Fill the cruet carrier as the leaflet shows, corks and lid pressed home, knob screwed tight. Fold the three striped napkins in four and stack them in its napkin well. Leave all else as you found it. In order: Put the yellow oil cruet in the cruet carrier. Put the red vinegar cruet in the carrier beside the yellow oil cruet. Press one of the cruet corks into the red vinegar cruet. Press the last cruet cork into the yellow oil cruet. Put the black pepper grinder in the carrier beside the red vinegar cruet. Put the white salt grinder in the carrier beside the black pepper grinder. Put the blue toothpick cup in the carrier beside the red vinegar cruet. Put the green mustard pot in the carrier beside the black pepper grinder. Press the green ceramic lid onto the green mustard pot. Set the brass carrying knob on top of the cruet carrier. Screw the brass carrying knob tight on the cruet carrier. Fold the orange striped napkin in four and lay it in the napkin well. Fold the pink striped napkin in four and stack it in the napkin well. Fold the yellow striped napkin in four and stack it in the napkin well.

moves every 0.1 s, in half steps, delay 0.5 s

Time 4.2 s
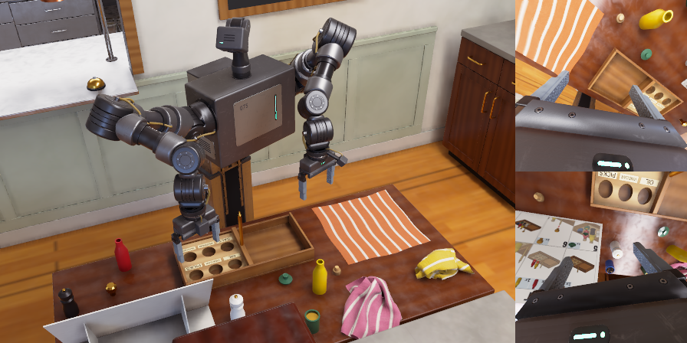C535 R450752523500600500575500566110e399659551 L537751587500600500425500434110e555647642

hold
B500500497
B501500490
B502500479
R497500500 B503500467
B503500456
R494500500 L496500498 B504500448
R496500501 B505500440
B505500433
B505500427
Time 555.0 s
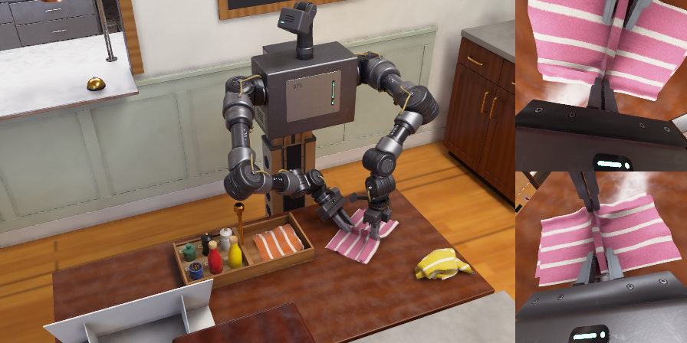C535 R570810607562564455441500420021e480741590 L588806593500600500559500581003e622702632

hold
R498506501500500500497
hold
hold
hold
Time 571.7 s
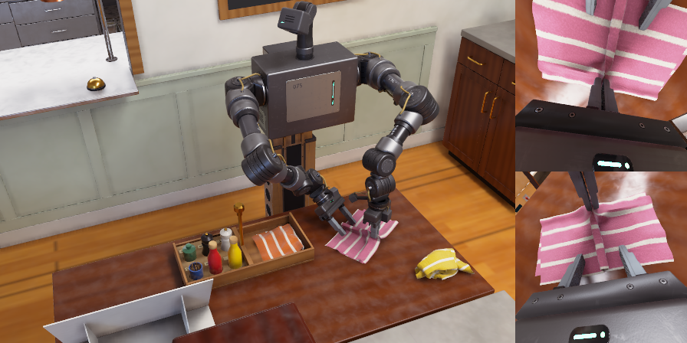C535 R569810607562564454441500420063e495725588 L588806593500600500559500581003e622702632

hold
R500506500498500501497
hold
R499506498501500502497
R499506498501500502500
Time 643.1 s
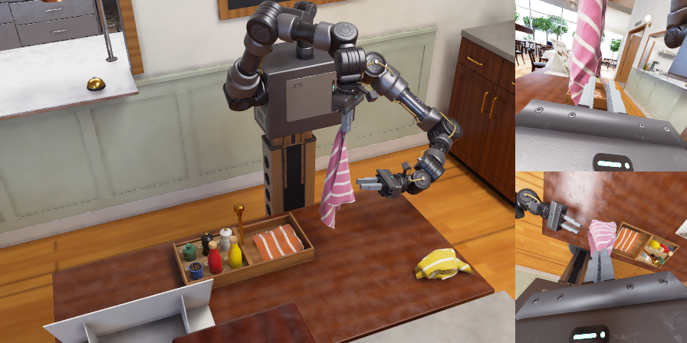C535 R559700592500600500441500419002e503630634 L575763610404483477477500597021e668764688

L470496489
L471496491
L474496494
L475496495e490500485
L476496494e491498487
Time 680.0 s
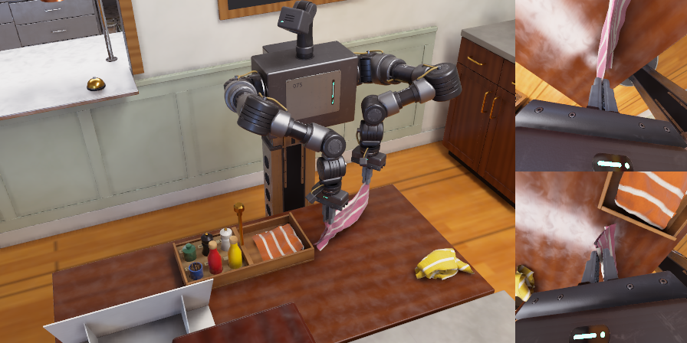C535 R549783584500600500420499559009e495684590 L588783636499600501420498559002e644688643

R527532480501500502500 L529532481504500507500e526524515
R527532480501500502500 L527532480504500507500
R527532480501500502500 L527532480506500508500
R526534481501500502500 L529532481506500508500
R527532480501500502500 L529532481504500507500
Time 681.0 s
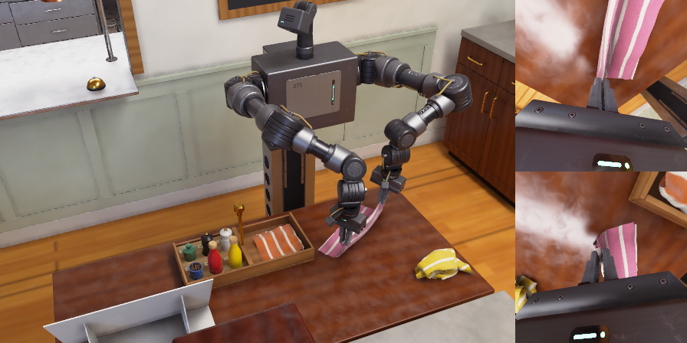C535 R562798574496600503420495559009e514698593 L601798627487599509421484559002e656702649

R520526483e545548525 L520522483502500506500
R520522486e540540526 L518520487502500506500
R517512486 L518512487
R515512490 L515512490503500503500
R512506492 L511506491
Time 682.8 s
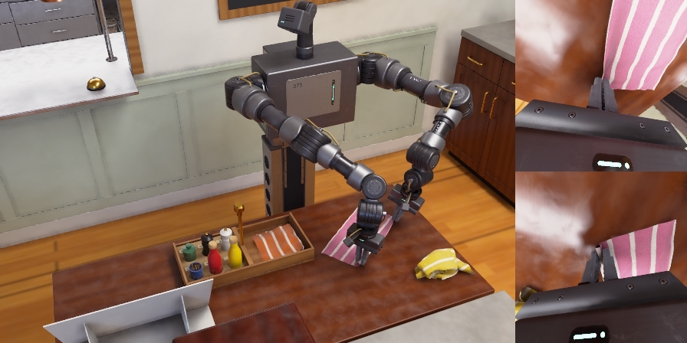C535 R573810566494600504420493559009e534718605 L612810619478596516422473557002e659711650

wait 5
R502498499 L503498497499500498500
R506498495 L506498495
R513500491499500498500 L513498491499500496500
R518498487497500497500 L519498489498500494500
R521494485497500497500 L521494485495500494500
R520486486497500497500 L518490487495500494500
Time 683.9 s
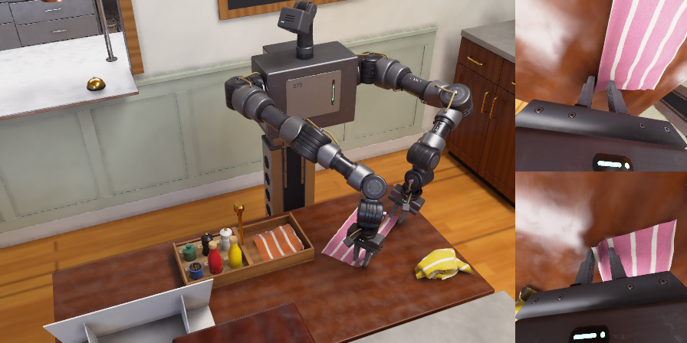C535 R573810566494600504420493559026e534718605 L612810619478596516423472557024e659711650

R515476493496500495500 L513478491494500492500
R506464495 L507468496494500490500
R499456498497500497500 L500458497492500488500e497460500
R495454504497498497500 L497456500492502488500
R492458512496490498500 L494458500494506490500
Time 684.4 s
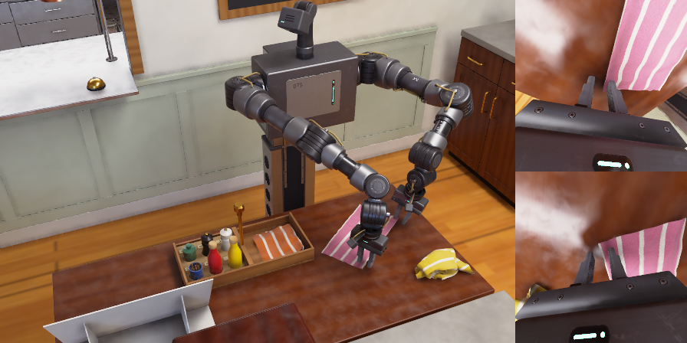C535 R577809563496600503419495559026e539721610 L616809616481597513422477558024e659709650

R487464519494482500500 L492462499495512491500
R482470528492472499500 L489470496495522491500
R479476534490468501500 L486476493496530493500
R476478539488464502500 L484480493498536491500
R475480542488462505500 L482478491499538493500
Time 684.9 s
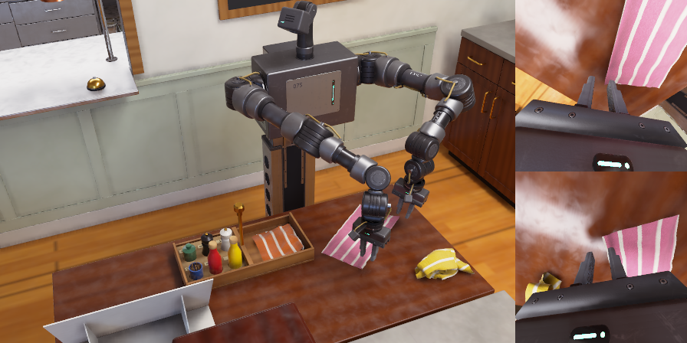C535 R577799563499600500418499558026e533711604 L616800615490599508421488560024e658701651

R475480542488462505500 L482480491499538493500
R477482541490462503500 L482480491499536493500e466474482
R477482541490462503500 L484480493498536491500e464470483
R478480539488462502500 L482480491498536491500e466470484
R478480539488464502500 L482480491499536493500
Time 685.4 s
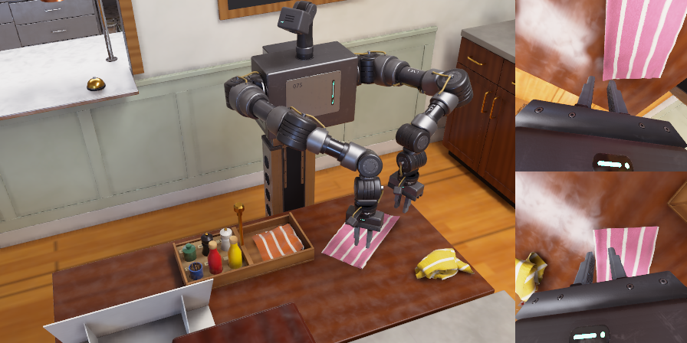C535 R572793571499600490406502534026e520699596 L613793614498600506437494578024e653695647

R478482539488464502500 L484480490499536493500
R481486540488464502500 L482484489498538494500
R485490541487464500500 L481488484499538496500
R488494542486464496500 L478494480499538498500
R494498542486464493500 L476498475500536500500
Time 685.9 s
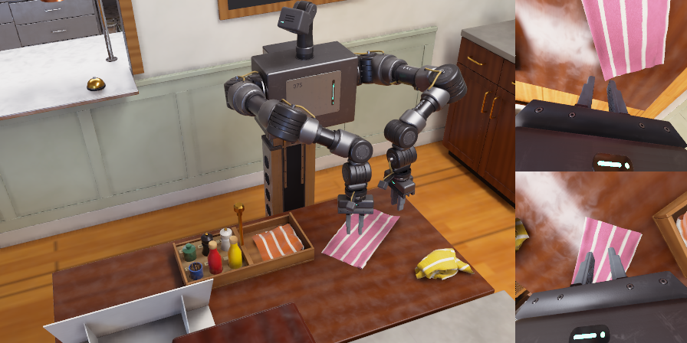C535 R567789581501598480400502503026e513691594 L609789612506600504463498593024e645689643

R495500544487466490500 L474502475500538500500
R497500542487466490500 L475502474501536502500
R497500542485466492500 L475502474500538503500
R498500544485464492500e503496503 L475502474500538503500e472494489
R496500545485464492500e505498503 L474502475500538503500
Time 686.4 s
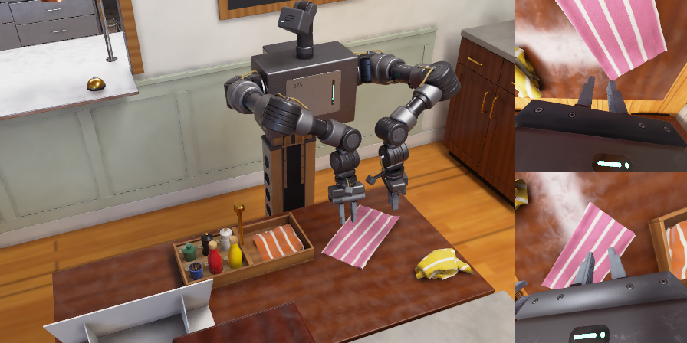C535 R564786591510595471404502473026e510686594 L604786608510600501493500600024e638686640

R496500545487466490500e503502500 L475500474500536500500
R496500545487466490500 L475500474500536500500
R496500545485466492500 L475502474500536503500
R498500544485466492500 L476502475500536503500
R498500541485468492500 L481502477500534503500
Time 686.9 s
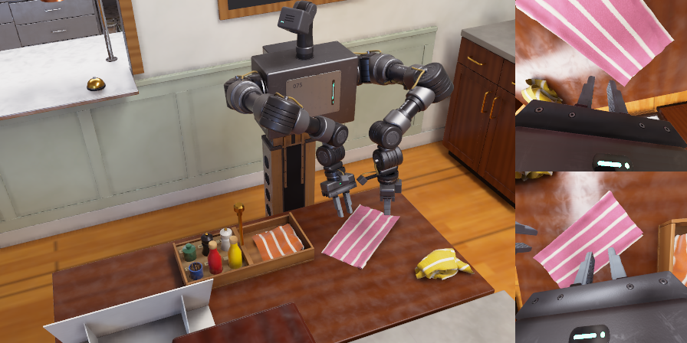C535 R563786601526590464416503446026e510685594 L598787601508600498525500597024e631685638

R499500533489474493500 L482500481498526501500
R497500521493482495500 L487500488500518500500
R498500510
L497500497500504500500
R501500502 L500500500
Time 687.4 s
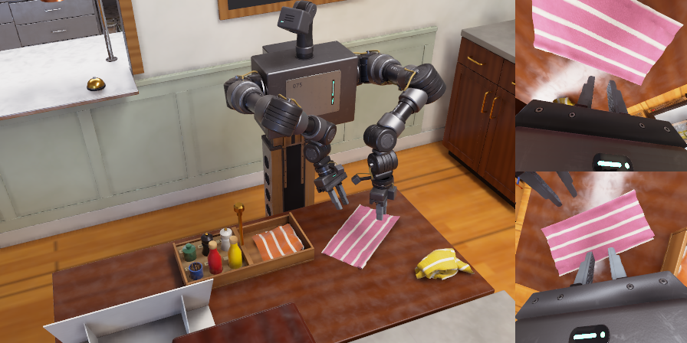C535 R563786612543583464434501425026e511688594 L592787595506600496552500585024e625685635

hold
hold
R499506498500500500520 L498506501500500500526
R500512497499498498500 L497516500501500502500
R503520495 L496532498503500503500
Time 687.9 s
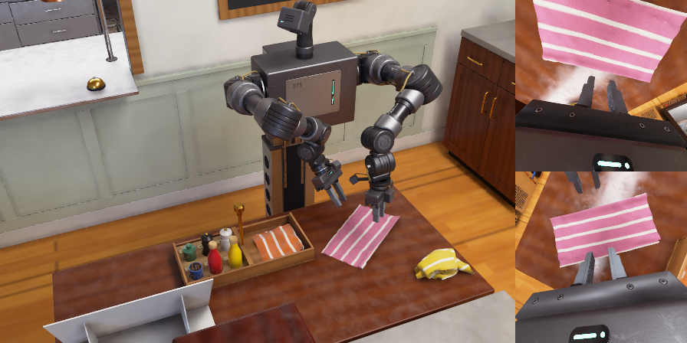C535 R562786614547581465441500420026e511690593 L590787594506600496559500580024e623685635

R506526492497498497500 L497544497504500505500
R506532492497498497500 L497552497504500505500
R506536492496498495500 L496554498504500505500
R506536492496496495500 L496552498502500506500
R506536492e467556486 L496548498502500506500
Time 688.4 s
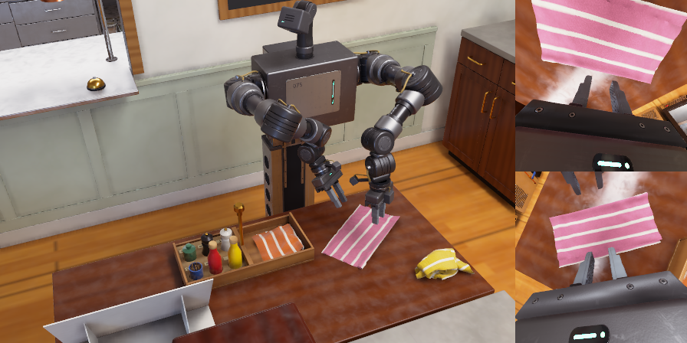C535 R563788614548580465441499419042e510693592 L590790594505600497559500581048e623688634

R505534490499496496500e460550484 L497542500
R506536492499498496500e461554488 L497536500e500538497
R505534493498498494500e458556488 L498532501e503536497
R506530492496498495500e461554491 L502524499
R503526495e468544493 L501522502
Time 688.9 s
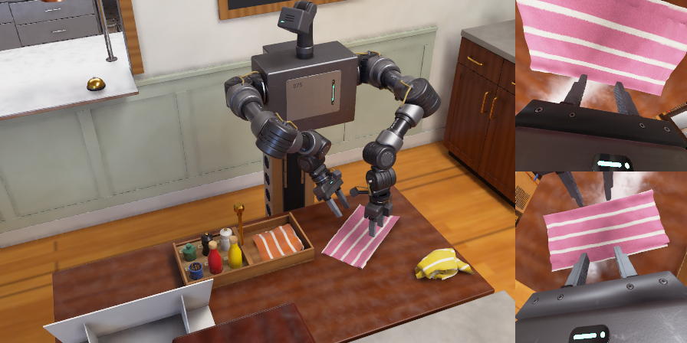C535 R564797612551578464443499418046e505705589 L589803593500600500559500580050e623698632

R503516497499498498500e478528495 L500514500
R503506500e489512499
Re493506498
hold
hold
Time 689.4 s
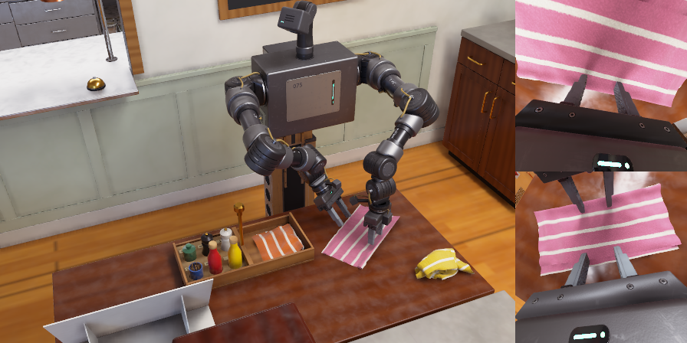C535 R566805610554576463444499417046e496717587 L589810593500600500559500581050e623705632

L500500500
L500502500
L501504502
L501506502
L500506500
L500506500
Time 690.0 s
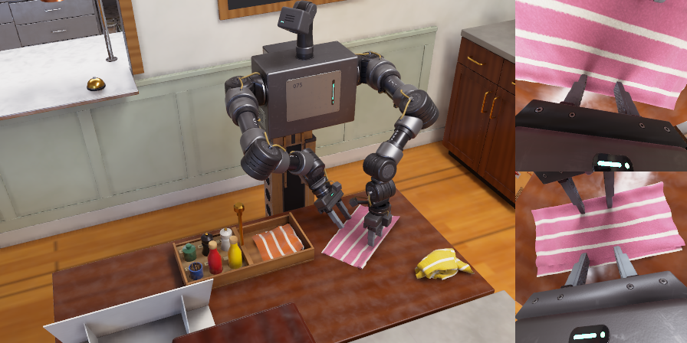C535 R566805610554576463445499417046e495719587 L589811593500600500559500580050e622706632

L498506501
hold
hold
L501504502500500500497
L500504500500500500496
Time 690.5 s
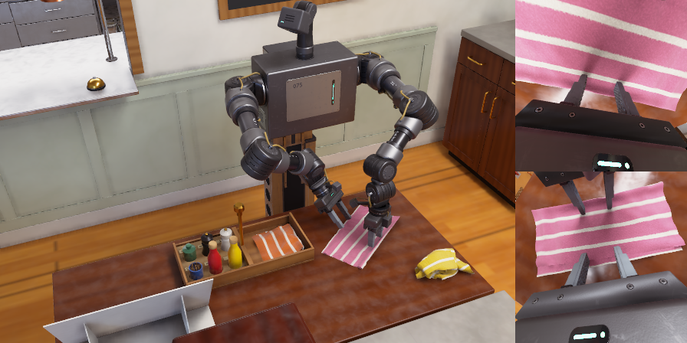C535 R566805610554576463445499417046e495719587 L589812593500600500559500580050e622707632

hold
L500506500503500500497
hold
L498504501500500500497
hold
L501506502500500500497
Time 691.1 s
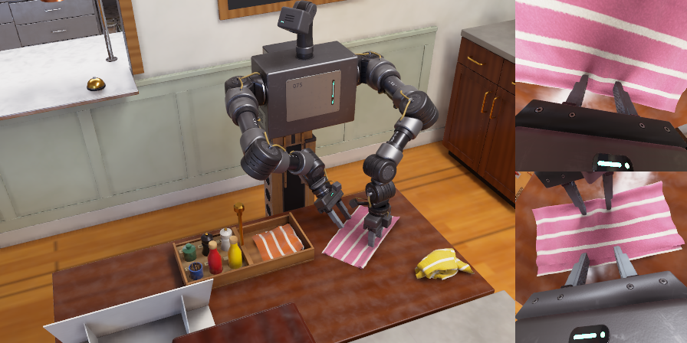C535 R566805610554576463445499417046e495719587 L589812593500600499559501581046e622707632

R500500500
L500504500500500500497
hold
L500506500500500500497
hold
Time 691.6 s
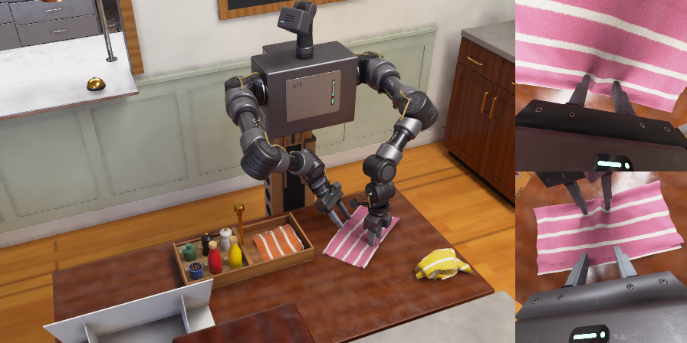C535 R566805610554576463445499417046e495719587 L589812593500600500559500581038e622707632

L498506501500500500497
L498504501
L498504501501500502497
L500506500
L500506500500500500497
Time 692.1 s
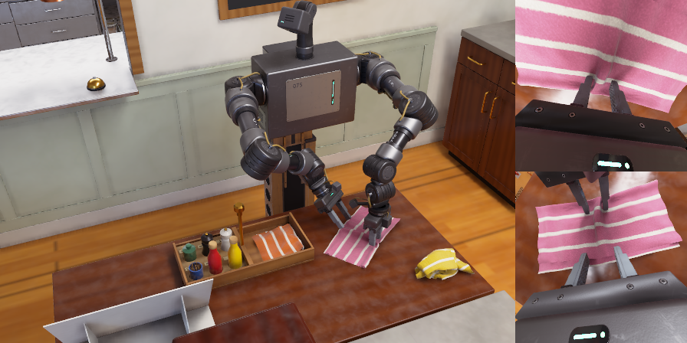C535 R566805610554576463445499417046e495719587 L589812593500600500559500581032e622707632

hold
L500506503500500500497
hold
L500504500500500500497
hold
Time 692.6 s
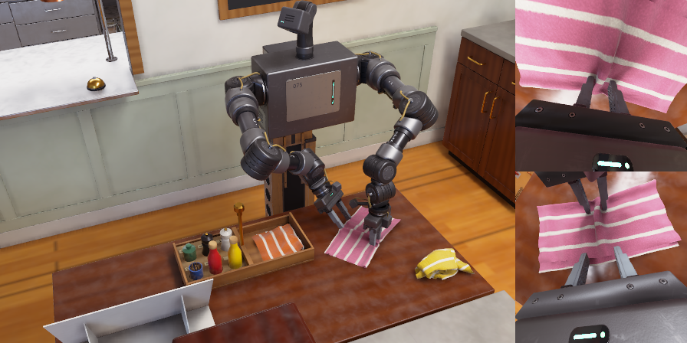C535 R566805610554576463445499417046e495719587 L589812593500600500559500581024e622707632

L500506500500500500497
hold
L500506503500500500497
hold
L501506502501500502497
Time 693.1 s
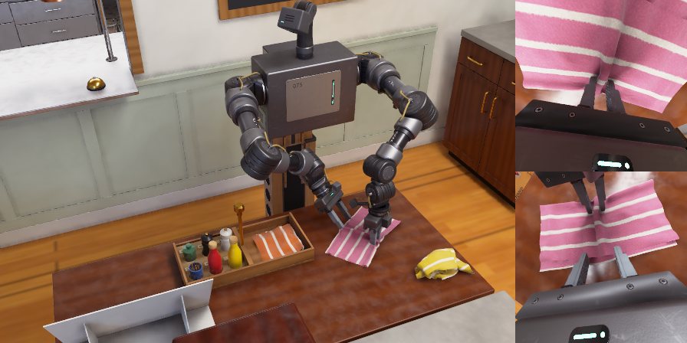C535 R566805610554576463445499417046e495719587 L589812593500600500559500581019e622707632

hold
L501504502500500500497
hold
L501506502
hold
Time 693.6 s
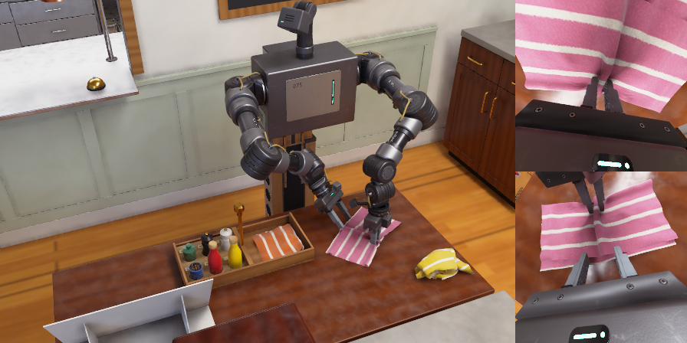C535 R566805610554576463445499417046e495719587 L589812593500600499559500581012e622707632

hold
L501506502503500500496
R500502500 L501506502503500500497
R502504499
R503508500
R506512500
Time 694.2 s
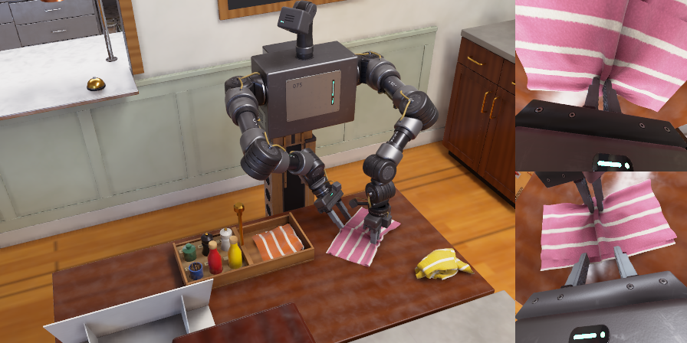C535 R566805610554575463445499417046e495719587 L589812593500600499559501580009e622707632

R507514499
R509516498
R506514498
R504512499
hold
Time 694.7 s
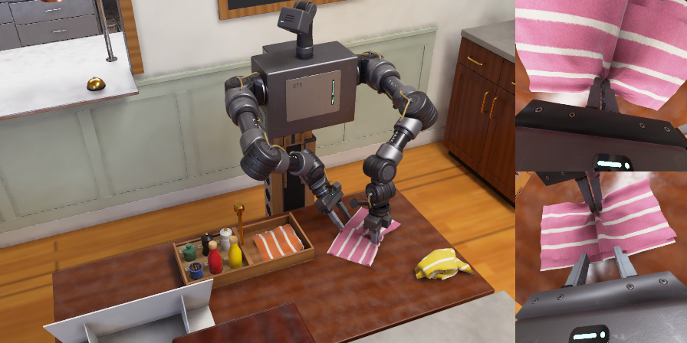C535 R566806610554576463445499417046e495721587 L589812593500600500559500580004e622707632

hold
hold
hold
R500502500
R500504500
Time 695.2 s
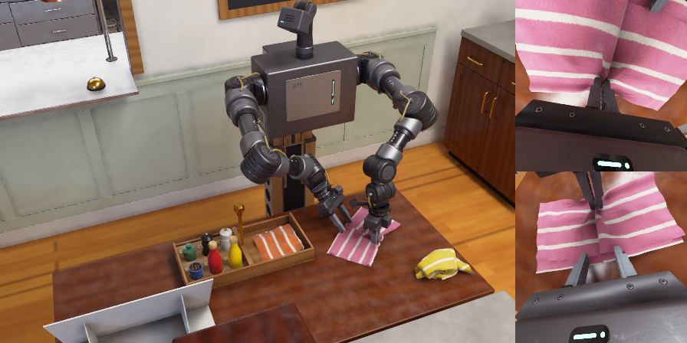C535 R568809610554576463445499417046e494724587 L589812593500600500559500580004e622707632

R500506500
R502506499
R502508499
hold
R500506500
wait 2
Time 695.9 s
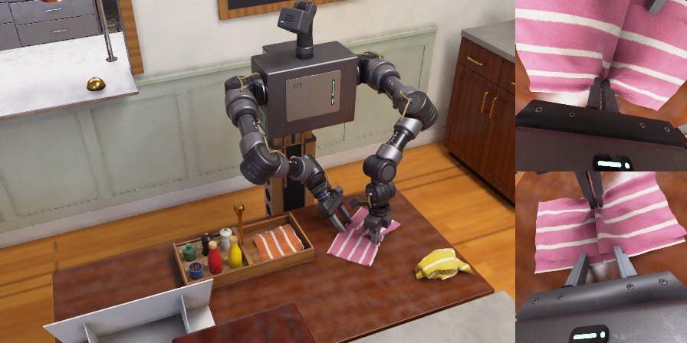C535 R568810610554575463445499417046e494724587 L589812593500600500559500580004e622707632

R500506500500500500497
hold
hold
R500506500500500503497
hold
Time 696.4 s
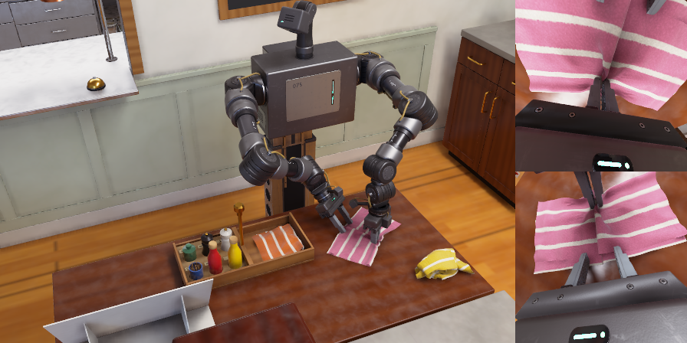C535 R568811610555575463445500417046e493725587 L589812593500600500559500580004e622707632

R500506500501500502497
hold
R499506498501500502497
hold
R500506500498498501497
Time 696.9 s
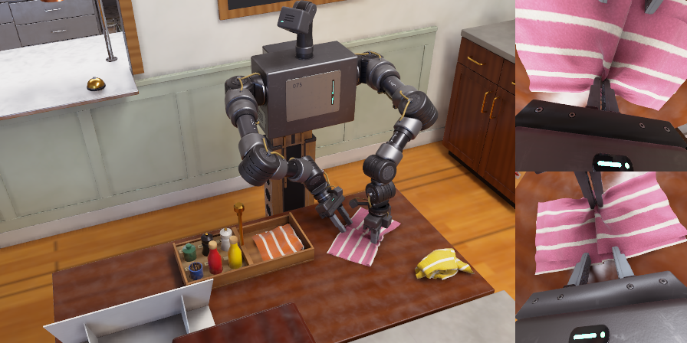C535 R568811610555575463445500417040e494725587 L589812593500600500559500580004e622707632

hold
R499506498501500502497
R499506498501500502500
R499506498501500502497
hold
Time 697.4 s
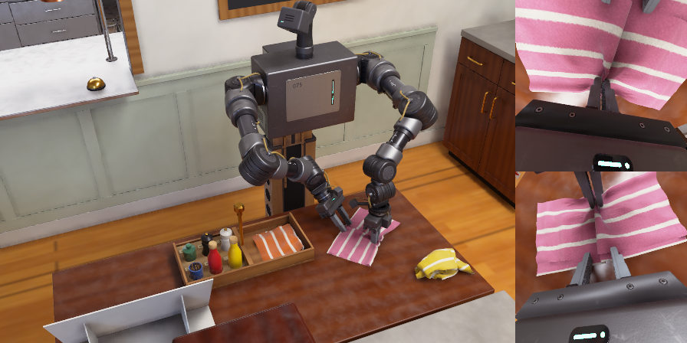C535 R568811610555575463445500417031e493725587 L589812593500600500559500580004e622707632

R500506500500500503497
hold
R500506500500500503497
hold
R499506498500500500497
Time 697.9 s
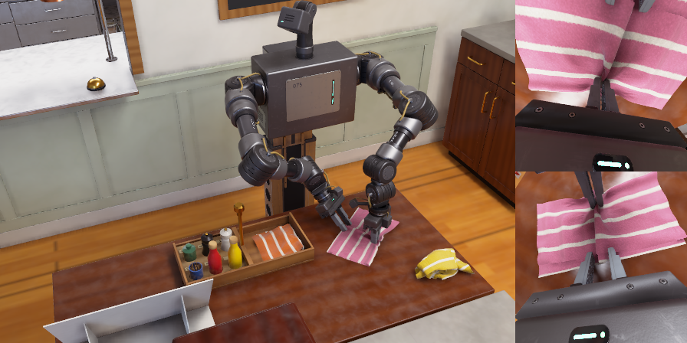C535 R568811610555575464445500417026e493725587 L589812593500600500559500580004e622707632

hold
R499506498500500500497
hold
R499506498501500502497
hold
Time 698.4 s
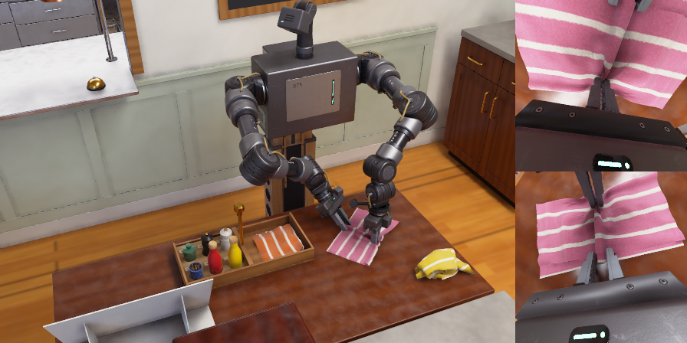C535 R568811610555575463445499417017e493725587 L589812593500600500559500580004e622707632

R500506500501500502497
hold
hold
hold
hold
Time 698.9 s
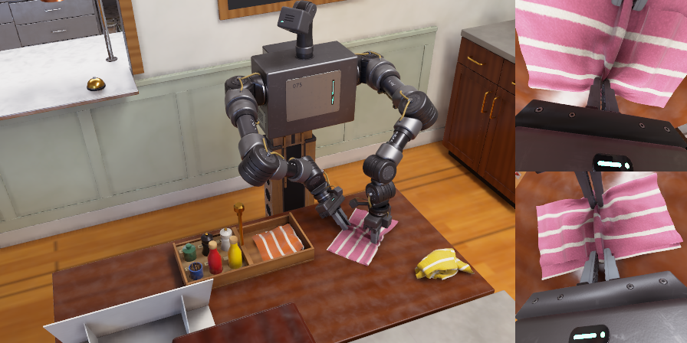C535 R568811610555575463445500417012e493725587 L589812593500600500559500580004e622707632

R500506500500500503497 L501506502500500500497
hold
hold
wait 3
L500506500500498500505
hold
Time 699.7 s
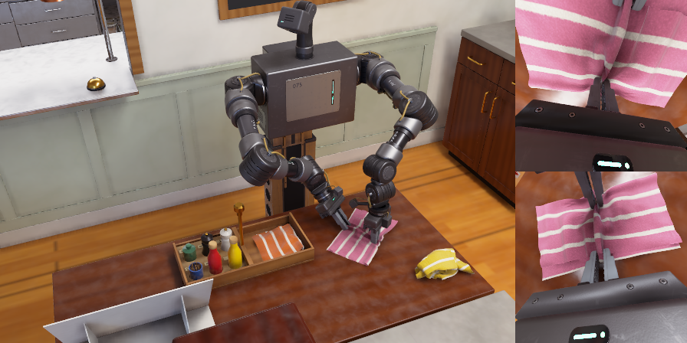C535 R568811610555575463445499417010e494725587 L589812593500600500560500580003e622707632

hold
L501506502502500499505
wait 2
R499504498 L500502500
R499500498 L500498503501502502500
R500490500501504502500 L500488503
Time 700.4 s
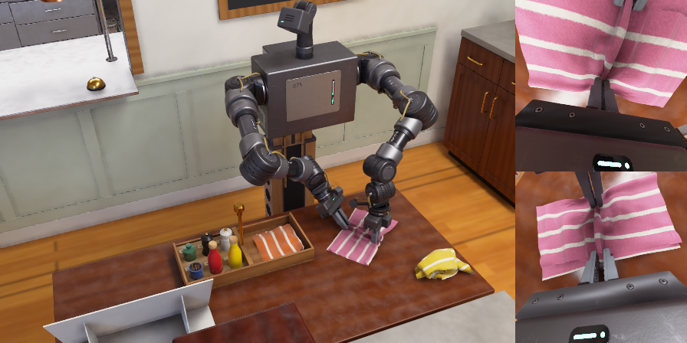C535 R568811610555575463444499417010e494725587 L589812593500600499559501581003e622707632

R500480500501506502500 L498478501
R503472500500506500497 L500470500500502500500
R502470499500506500500 L501468502
R502470499500506500500 L501468502
R502468499 L501468502
R502466499 L503466500502498499500
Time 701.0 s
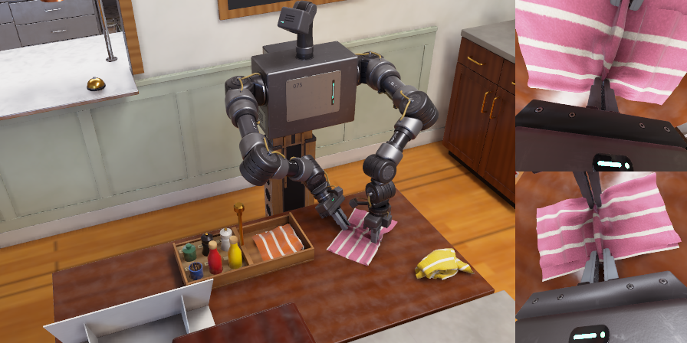C535 R568810610554576463443500418010e496723588 L589811593500600500560500580003e623706632

R503466500501498502500 L504464502
R504464499 L505462503500496500500
R506462498500496500500 L508462504
R506464498498496501500 L510464502500496500500
R507464499498496501500 L508464501
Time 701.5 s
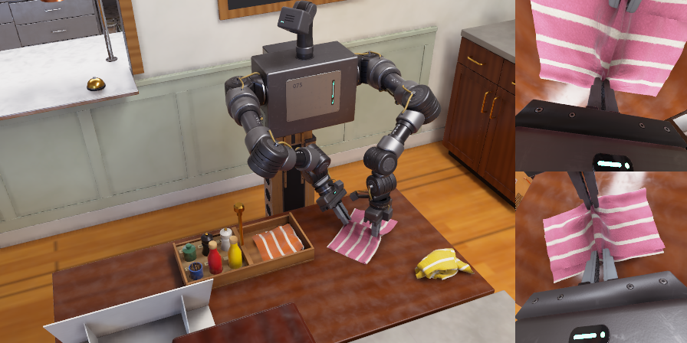C535 R568802609552576461440500420009e501716588 L589803593500600500560500580003e624700633

R506464500500496500500 L507462502500496500500
R506464500 L507462502500496500500
R506464498500496500500 L508462501500496500500
R507466499 L508466501502496499500e502468509
R506472498 L508472501e504476507
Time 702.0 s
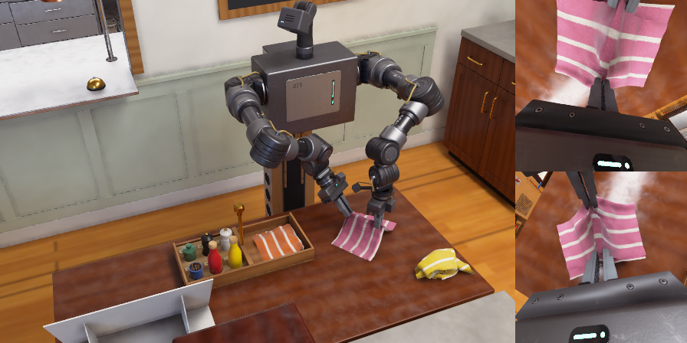C535 R569794609553576462442499418009e503707588 L591794594500600500558500581003e627694634

R503482500500498500500 L504482502e502484506
L501492502e505496503
L500498500500500500500e501496502
L500500500
hold
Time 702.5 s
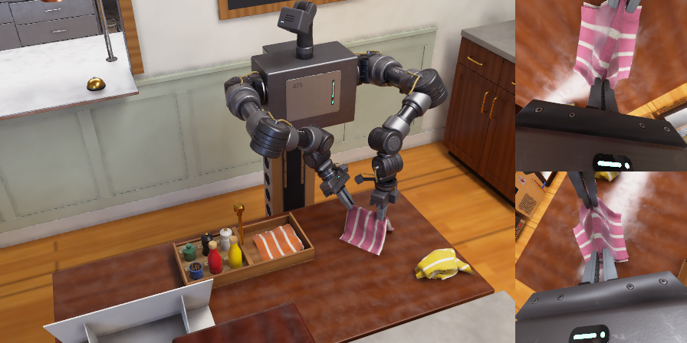C535 R571785609554576464445499417009e502699589 L593786594500600500555499583003e628687636

hold
hold
hold
R503494500 L503494500
R506486500500498500500 L506486500500498500500
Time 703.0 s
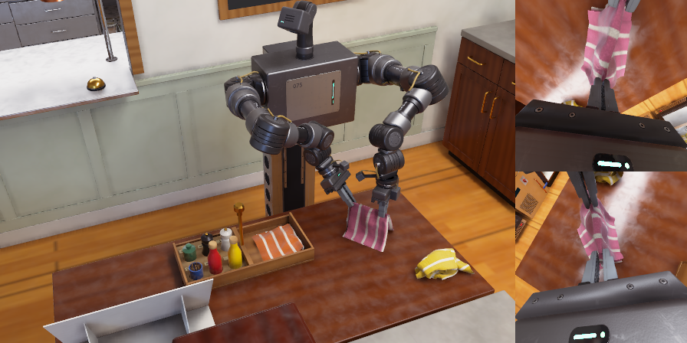C535 R571784609554576464445499416009e502698589 L593784594500600501555499583003e629686636

R508472501500496500500 L510472502500496500500
R513460502500494500500e493464504 L515462505500494500500
R514454501499494498500e491456505 L516456507498494501500
R515454503500494497500 L518454506498494501500
R514456501502494499500 L518456506500494500500
R516458500500494500500 L520458504500492500500
R516460500500494500500 L517462504
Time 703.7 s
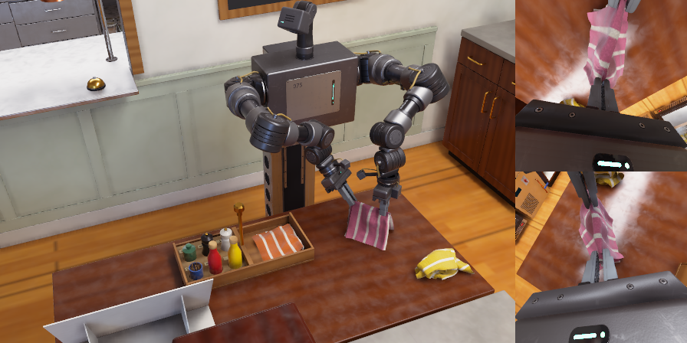C535 R572780609555576465446500416009e501694589 L595781594500600501554499584003e630684638

R517462501500494500500 L517460504500494500500
R517462501500494500500 L519462507500494500500
R515464503500494500500 L519464507500492500500
R511472501500494500500 L514474507
R508482501 L508482504
